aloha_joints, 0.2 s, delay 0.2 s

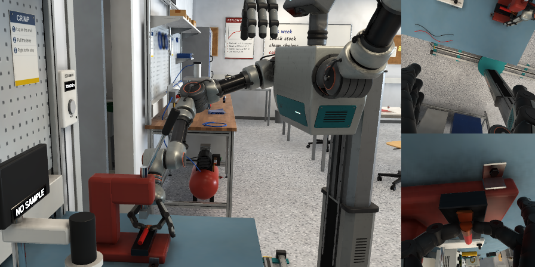R joints 75 2 -119 72 88 -23 -96, 614 126 52, 11 56 -82, -98 20 0, 14, tips 0 -19 128, 23 76 146, 0 13 130, -23 77 146. L joints 1 129 21 95 -48 104 -72, 382 407 646, 0 0 -100, 0 -100 0, 126, tips 0 76 145, 23 -74 147, 0 -74 147, -23 -74 147. Torso joints 869. Base. Camera 620 1269 603, -14 -97 -21, -99 14 2
[0.020, 2.249, 0.369, 1.666, -0.833, 1.811, -1.257, 1.00, 0.000, 0.076, 0.145, 0.023, -0.074, 0.147, 0.000, -0.074, 0.147, -0.023, -0.074, 0.147, 1.311, 0.038, -2.074, 1.258, 1.529, -0.402, -1.682, 0.11, 0.000, -0.019, 0.128, 0.023, 0.076, 0.146, 0.000, 0.013, 0.130, -0.023, 0.077, 0.146, 0.869, 0.000, 0.000, 0.000]

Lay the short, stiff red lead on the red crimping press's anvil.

[0.020, 2.251, 0.370, 1.666, -0.832, 1.811, -1.256, 1.00, 0.000, 0.076, 0.145, 0.023, -0.074, 0.147, 0.000, -0.074, 0.147, -0.023, -0.074, 0.147, 1.328, 0.064, -2.080, 1.302, 1.503, -0.398, -1.650, 0.52, 0.000, -0.042, 0.137, 0.023, 0.099, 0.133, 0.000, 0.046, 0.135, -0.023, 0.096, 0.135, 0.869, 0.000, 0.000, 0.000]
